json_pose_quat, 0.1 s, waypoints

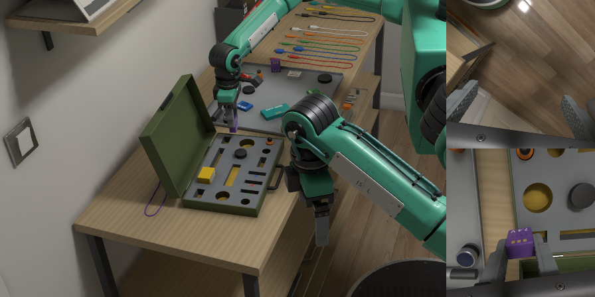R 613 -192 92, -1 -1 -100, 6 100 -1, 33. L 343 491 342, -1 0 -100, -30 96 0, 110. Base. Camera 294 1333 1118, 19 -79 -59, -98 -16 -10
{"right": {"position": [0.613, -0.192, 0.092], "rotation": [0.004, -0.029, -1.000, 0.003], "gripper": 0.033}, "left": {"position": [0.343, 0.491, 0.342], "rotation": [0.003, 0.150, -0.989, -0.001], "gripper": 0.110}, "base": [0.000, 0.000, 0.000]}

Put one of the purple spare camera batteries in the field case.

{"right": {"position": [0.622, -0.181, 0.092], "rotation": [0.001, -0.054, -0.999, 0.000], "gripper": 0.000}, "left": {"position": [0.342, 0.490, 0.343], "rotation": [0.001, 0.143, -0.990, -0.001]}, "base": [0.000, 0.000, 0.001]}
